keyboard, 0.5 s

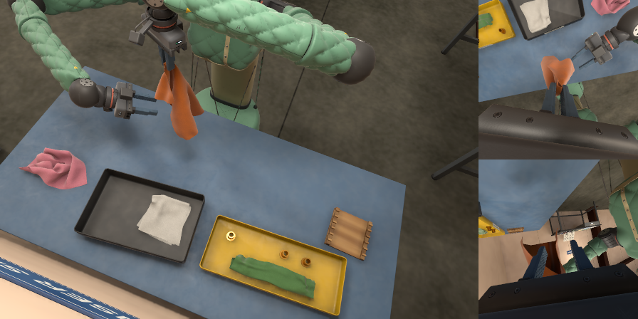R -213 855 620, 90 41 14, -16 -1 99, 46. L -131 608 580, -2 100 -3, -69 1 72, 11. Base. Camera 1089, 8 89 45, 100 -9 0

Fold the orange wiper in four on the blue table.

R> d37 f14 w7 q1 L> x5
